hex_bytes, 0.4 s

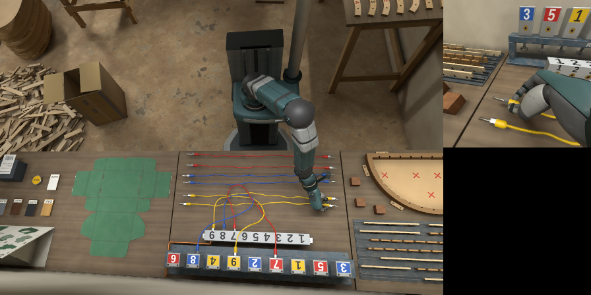R 303 1347 234, 61 79 -6, -22 10 -97, 0, tips 16 36 123, 16 58 124, 7 44 64. Base. Camera 1388, -13 92 37, 99 14 0

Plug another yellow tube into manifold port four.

78787759C7E492CB5CFFF7FC7AB8257F084D820800800800800800800
